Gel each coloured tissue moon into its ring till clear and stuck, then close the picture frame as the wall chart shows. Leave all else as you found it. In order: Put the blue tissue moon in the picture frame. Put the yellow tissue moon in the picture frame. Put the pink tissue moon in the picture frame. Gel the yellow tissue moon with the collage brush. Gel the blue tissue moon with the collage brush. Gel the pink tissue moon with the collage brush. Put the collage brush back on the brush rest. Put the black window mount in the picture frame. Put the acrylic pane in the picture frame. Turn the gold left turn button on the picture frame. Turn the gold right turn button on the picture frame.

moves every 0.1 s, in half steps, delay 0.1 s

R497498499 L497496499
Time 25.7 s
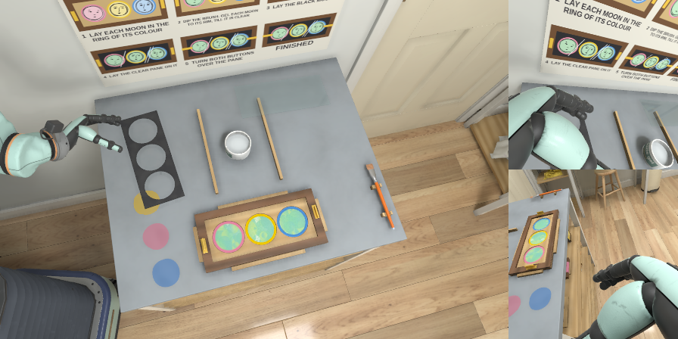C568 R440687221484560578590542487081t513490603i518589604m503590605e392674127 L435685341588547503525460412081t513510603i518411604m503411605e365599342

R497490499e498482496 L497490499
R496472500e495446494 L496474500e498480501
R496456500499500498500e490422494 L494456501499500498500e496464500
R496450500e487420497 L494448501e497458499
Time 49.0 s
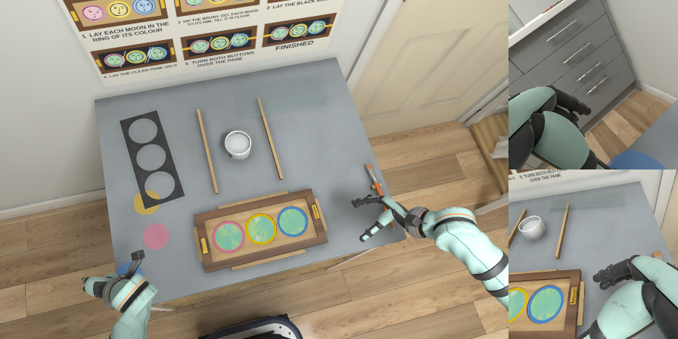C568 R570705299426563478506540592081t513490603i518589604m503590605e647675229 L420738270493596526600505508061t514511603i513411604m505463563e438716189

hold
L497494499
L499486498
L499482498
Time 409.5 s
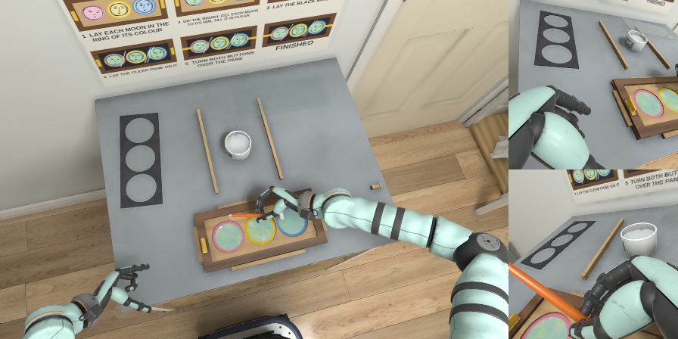C568 R513723309424551459462517591002t511519606i517533595m505533592e616672273 L451713264584554495519461410061t513511603i513411604m505463563e391669177

hold
hold
hold
hold
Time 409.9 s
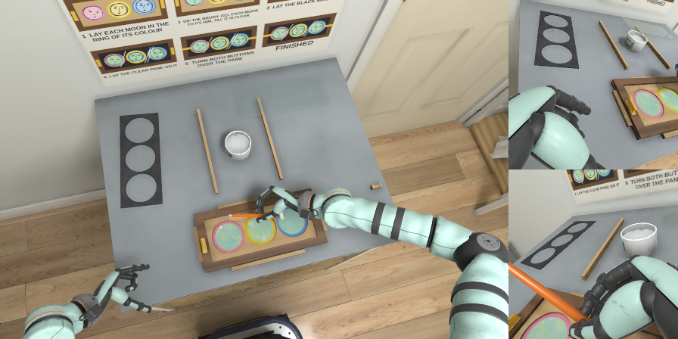C568 R513723309424551459462517591002t511519606i517533595m505533592e616672273 L451713264584554495519461410061t513511603i513411604m505463563e391669177

hold
hold
hold
hold
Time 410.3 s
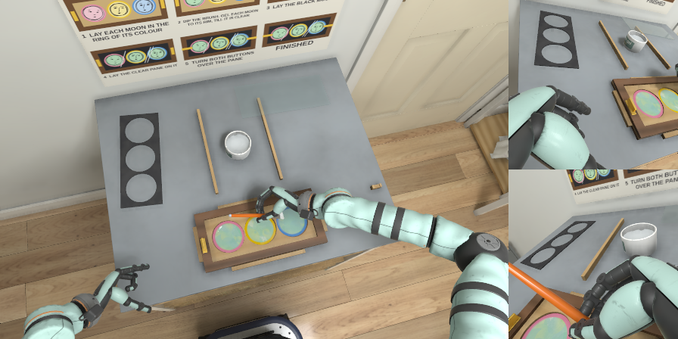C568 R513723309424551459462517591002t511519606i517533595m505533592e616672273 L451713264584554495519461410061t513511603i513411604m505463563e391669177

hold
hold
hold
hold
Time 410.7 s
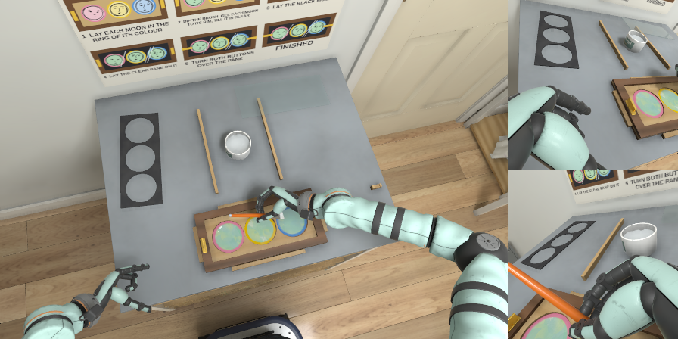C568 R513723309424551459462517591002t511519606i517533595m505533592e616672273 L451713264584554495519461410061t513511603i513411604m505463563e391669177

hold
hold
hold
hold
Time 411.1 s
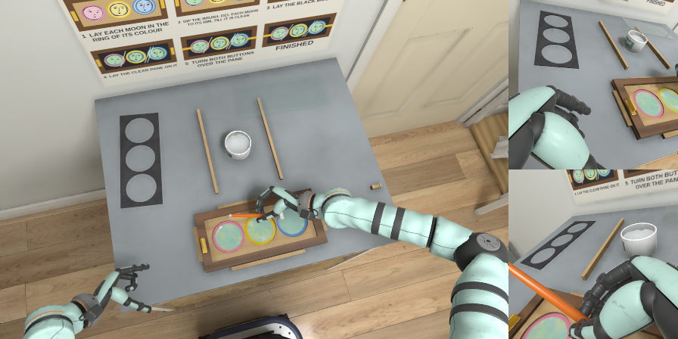C568 R513723309424551459462517591002t511519606i517533595m505533592e616672273 L451713264584554495519461410061t513511603i513411604m505463563e391669177

hold
hold
hold
hold
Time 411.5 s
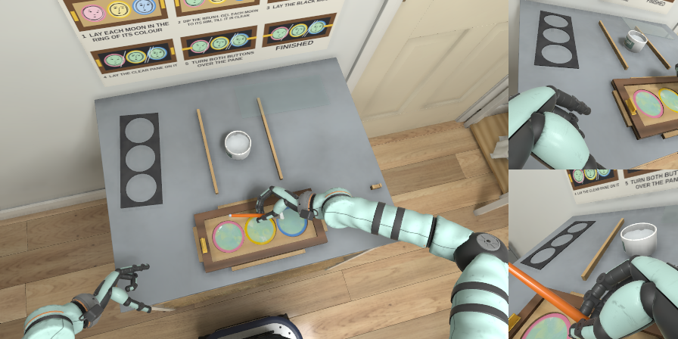C568 R513723309424551459462517591002t511519606i517533595m505533592e616672273 L451713264584554495519461410061t513511603i513411604m505463563e391669177

hold
hold
hold
hold
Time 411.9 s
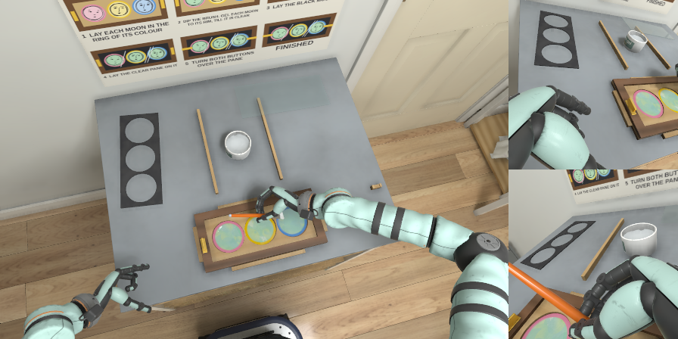C568 R513723309424551459462517591002t511519606i517533595m505533592e616672273 L451713264584554495519461410061t513511603i513411604m505463563e391669177

hold
hold
hold
hold
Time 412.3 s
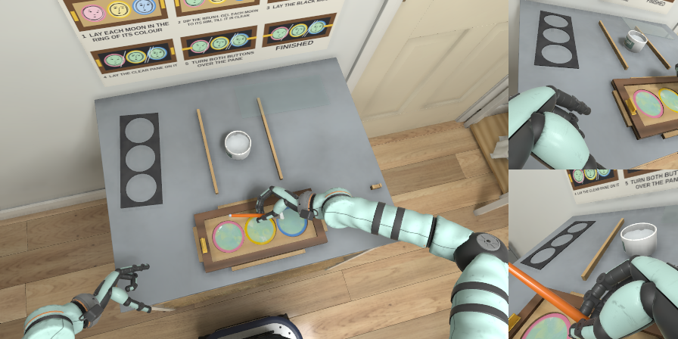C568 R513723309424551459462517591002t511519606i517533595m505533592e616672273 L451713264584554495519461410061t513511603i513411604m505463563e391669177

hold
hold
hold
hold
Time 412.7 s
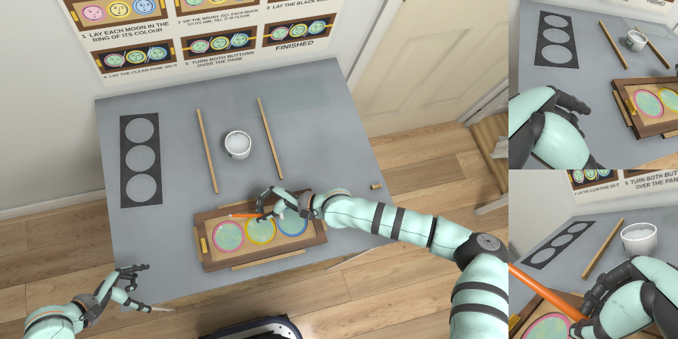C568 R513723309424551459462517591002t511519606i517533595m505533592e616672273 L451713264584554495519461410061t513511603i513411604m505463563e391669177

hold
hold
hold
hold
